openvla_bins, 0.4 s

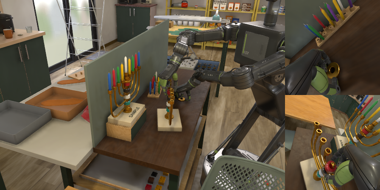R 141 -18 1245, 9 94 33, -78 28 -56, 29, tips 15 16 124, 16 77 125, 6 44 72, -10 41 63, -21 40 56. L 247 35 1551, -1 89 45, 93 17 -32, 25, tips 16 -19 107, 16 -75 107, 6 -44 67, -9 -40 59, -21 -39 54. Base. Camera 1542, 0 -89 -45

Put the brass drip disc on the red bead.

127 96 125 128 128 128 57 128 133 128 128 123 128 128 127 129 128 127 130 128 128 130 129 104 103 128 128 128 28 128 128 128 128 128 128 128 128 126 128 127 127 128 127 126 128 128 128
